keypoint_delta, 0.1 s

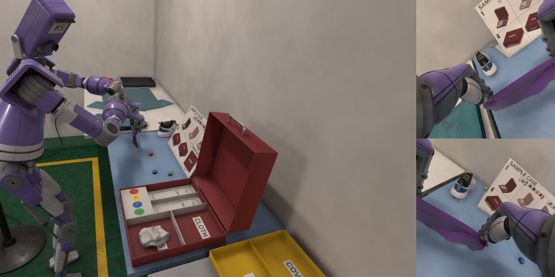R -360 675 1405, 1 100 0, 93 -1 36, 0, tips 13 41 125, 23 50 126, 4 49 125, -10 43 56. L -429 672 1579, 0 100 0, -93 1 -36, 0, tips 15 -39 125, 25 -49 125, 6 -48 125, -10 -43 56. Base. Camera 806, 4 44 90, 99 -10 0

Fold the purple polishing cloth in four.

R486481486498499498498500498t504524490i497487495m501491495r500500500 L483482484499499500499499500t502476490i496510496m499509495r500501501 B500500500
